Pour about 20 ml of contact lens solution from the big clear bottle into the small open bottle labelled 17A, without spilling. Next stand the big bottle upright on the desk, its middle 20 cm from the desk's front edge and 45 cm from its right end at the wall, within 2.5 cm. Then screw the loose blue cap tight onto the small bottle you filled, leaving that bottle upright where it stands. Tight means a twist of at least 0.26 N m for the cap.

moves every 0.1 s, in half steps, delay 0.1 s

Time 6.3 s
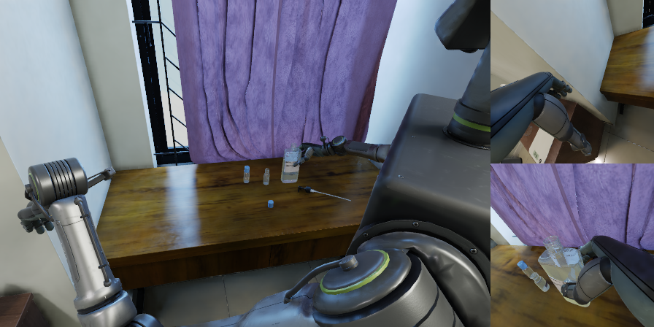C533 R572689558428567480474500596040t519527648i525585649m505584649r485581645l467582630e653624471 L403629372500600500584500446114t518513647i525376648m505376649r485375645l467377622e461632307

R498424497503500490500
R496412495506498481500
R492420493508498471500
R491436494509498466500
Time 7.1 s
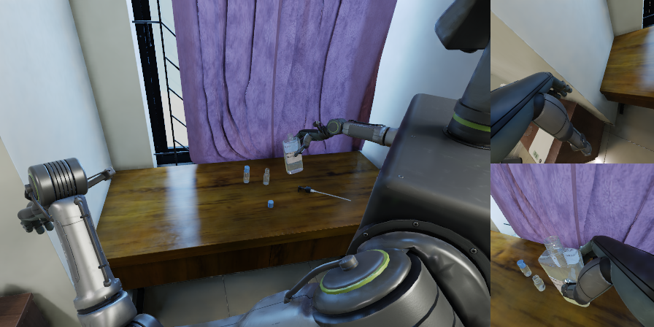C533 R571673557450585484472501596040t518527648i525585649m504584649r485581645l467582630e661612476 L403629372500600500584500446114t518513647i525376648m505376649r485375645l467377622e461632307

R489486496512498453500
R488490494512498453500
R486496495512498453500
R486500495514498455500
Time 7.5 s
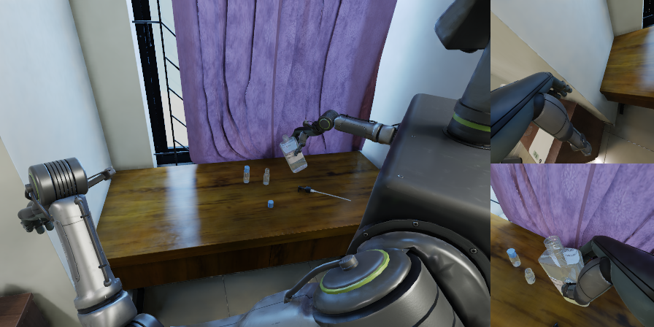C533 R570672557473596490471502596040t518527647i525585649m504584649r485581645l467582630e657612478 L403629372500600500584500446114t518513647i525376648m505376649r485375645l467377622e461632307

R485504494514498455500
R487508492512498453500
R487512492512498453500
R487516492512498453500
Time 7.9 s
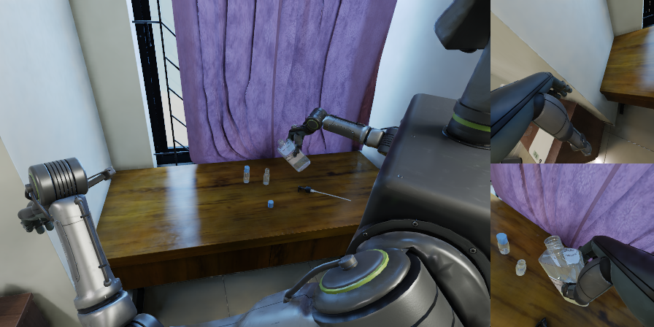C533 R569674557498600496471503596040t518527647i525585649m505584649r485581645l467582630e647618479 L403629372500600500584500446114t518513647i525376648m505376649r485375645l467377622e461632307

R487518492512498456500
R487522492510498457500
R487522492510498460500
R488520491508498464500
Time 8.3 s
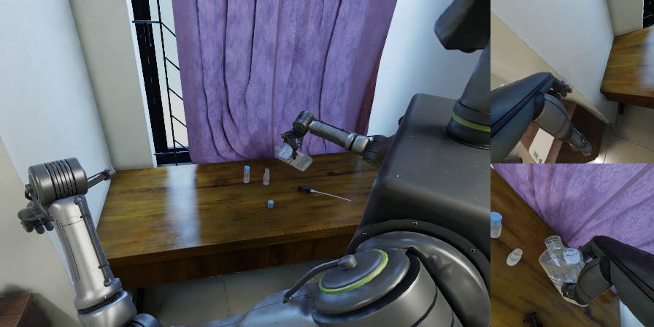C533 R568677557521598503471504596040t518527647i525585649m505584649r485581645l467582630e635626478 L403629372500600500584500446114t518513647i525376648m505376649r485375645l467377622e461632307

R490518493509498468500
R492520493508498471500
R492522493508498471500
R492522493508498471500
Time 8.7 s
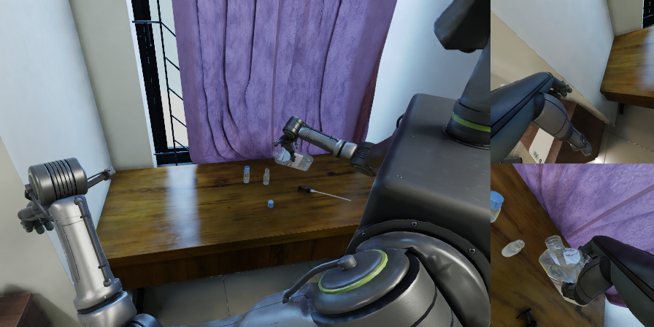C533 R567681556538592507471505596040t518527647i525585649m505584649r485581644l467582630e624632475 L403629372500600500584500446114t518513647i525376648m505376649r485375645l467377622e461632307

R491522494508498471500
R492522493508498471500
R492520493508498474500
R494518495506500478500
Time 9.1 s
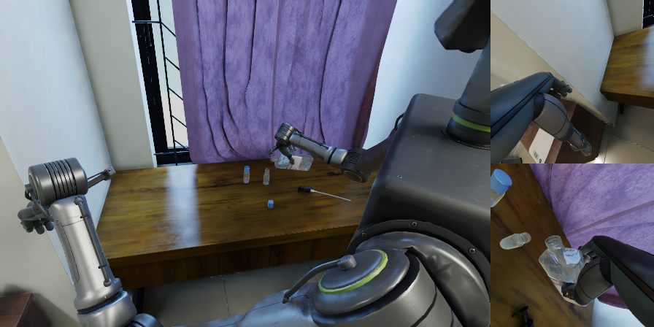C533 R566685556551585511471505596040t518527647i525585649m505584649r485581644l467582630e615636471 L403629372500600500584500446114t518513647i525376648m505376649r485375645l467377622e461632307

R496512495505500484500
R498504497503500490500
hold
hold
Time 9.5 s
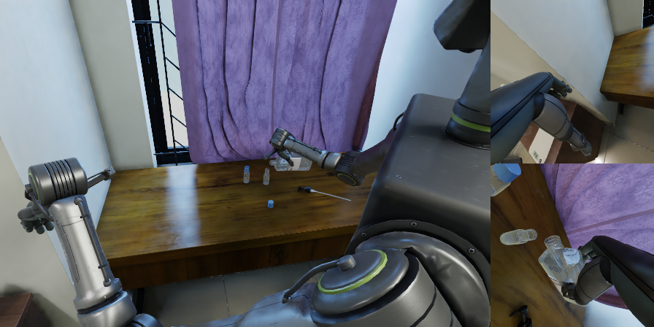C533 R566687556558580513471506596040t518527647i525585649m505584649r485580644l467582630e609639469 L403629372500600500584500446114t518513647i525376648m505376649r485375645l467377622e461632307

hold
hold
hold
Rt499531491m501491498r500495499
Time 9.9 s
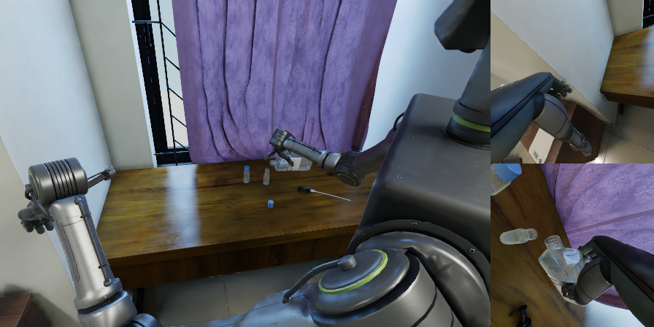C533 R566687556559580513471506596040t518527647i525585649m505584649r485580644l467582630e609639469 L403629372500600500584500446114t518513647i525376648m505376649r485375645l467377622e461632307

hold
hold
hold
hold
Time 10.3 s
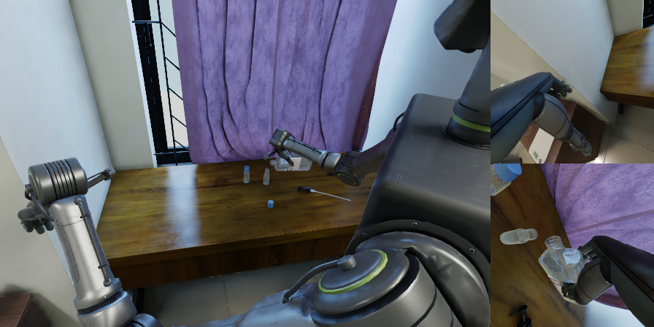C533 R566687556559580513471506596040t518527647i525585649m505584649r485581645l467582630e609639469 L403629372500600500584500446114t518513647i525376648m505376649r485375645l467377622e461632307

hold
R498500497501500494500
R493502498503502490500
R490506497503502488500
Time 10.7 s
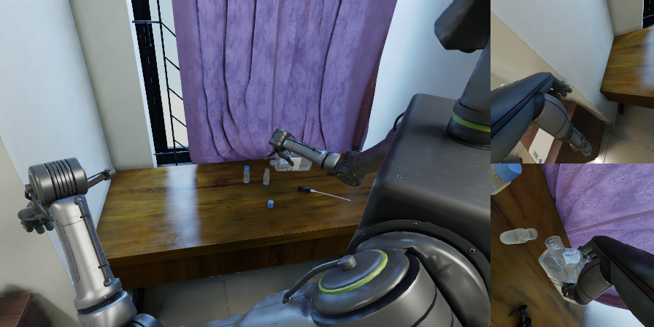C533 R566687556559579513471506596040t518527647i525585649m505584649r485581645l467582630e609639469 L403629372500600500584500446114t518513647i525376648m505376649r485375645l467377622e461632307

R488506497505502486500
R490506497503500488500
R492504496503500488500
Rt500531491i499481495r501493498
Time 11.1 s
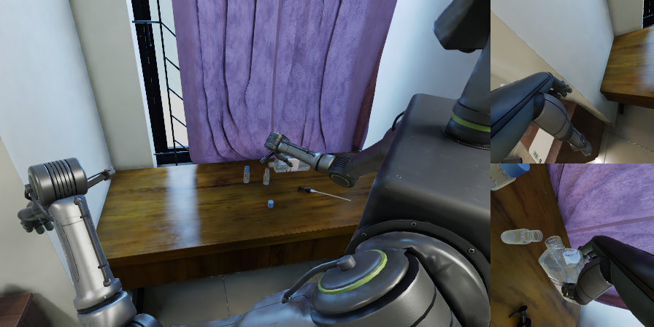C533 R565689556564575513473506596040t518527647i525585649m505584649r485581645l467582630e603640468 L402629372500600500584500446114t518513647i525376648m505376649r485375645l467377622e461632307

R498498497
hold
hold
hold
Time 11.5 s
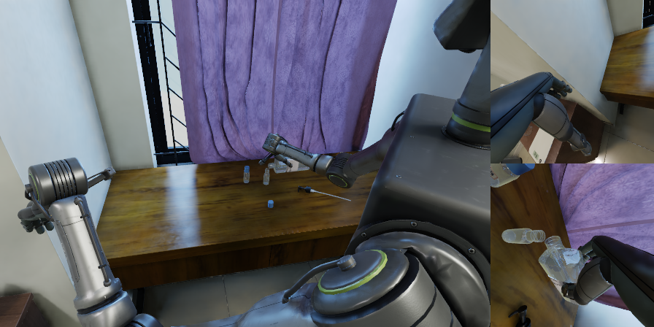C533 R564689556567573514473506596040t518526647i525585649m505584649r485581645l467582630e601640467 L403629372500600500584500446114t518513647i525376648m505376649r485375645l467377622e461632307

hold
hold
hold
hold
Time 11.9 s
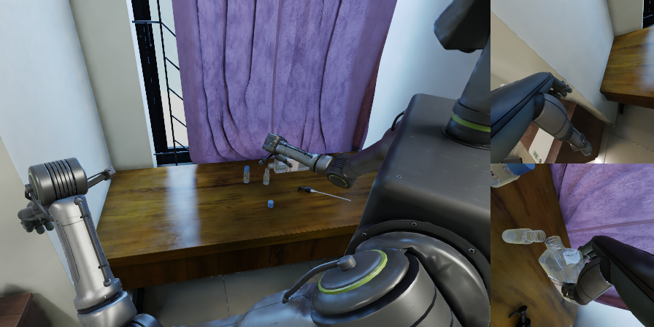C533 R564689556567573514473506596040t518526648i525585649m505584649r485581645l467582630e601640467 L403629372500600500584500446114t518513647i525376648m505376649r485375645l467377622e461632307

hold
hold
hold
hold
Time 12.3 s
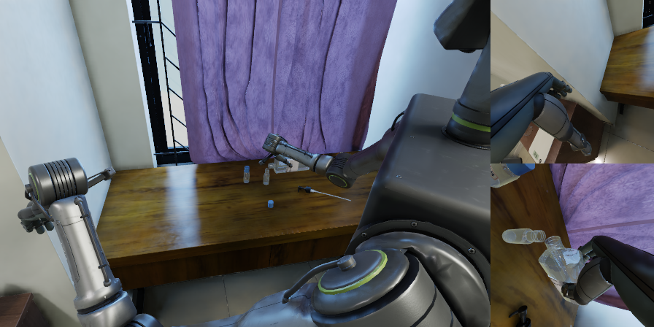C533 R564689556567573514473506596040t518526648i525585649m505584649r485581645l467582630e601640467 L403629372500600500584500446114t518513647i525376648m505376649r485375645l467377622e461632307

R500496497502500499500
R500498497503502498500
R498500497502502496500
R498500497504500495500
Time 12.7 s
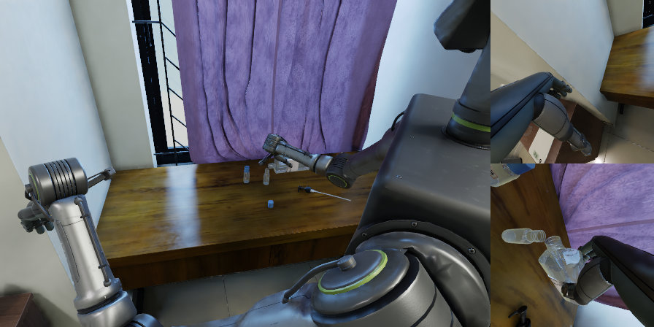C533 R564690556567573514473506596040t518526648i525585649m505584649r485581645l467582630e600640467 L403629372500600500584500446114t518513647i525376648m505376649r485375645l467377622e461632307

R498496497502500493500
hold
R499492496502500496500
hold
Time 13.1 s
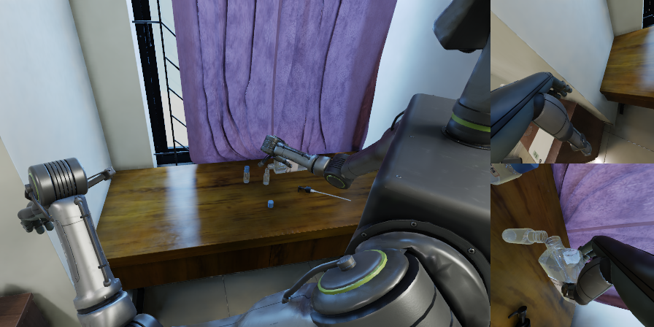C533 R564690556569571515474506596040t518526648i525585649m505584649r485581645l467582630e598640466 L403629372500600500584500446114t518513647i525376648m505376649r485375645l467377622e461632307

hold
hold
hold
hold
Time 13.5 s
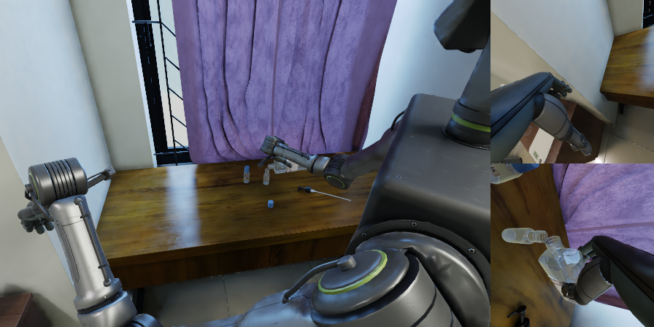C533 R564690556570570515474505596040t518526648i525585649m505584649r485581645l467582630e598641466 L403629372500600500584500446114t518513647i525376648m505376649r485375645l467377622e461632307

hold
hold
hold
hold
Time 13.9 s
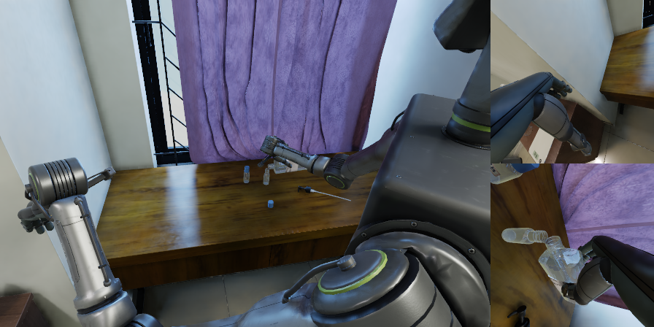C533 R564690556570570515474505596040t518526648i525585649m505584649r485581645l467582630e598641466 L403629372500600500584500446114t518513647i525376648m505376649r485375645l467377622e461632307

R500496497500500497500
R500494497499500496500
R499494498501500494500
R499492498
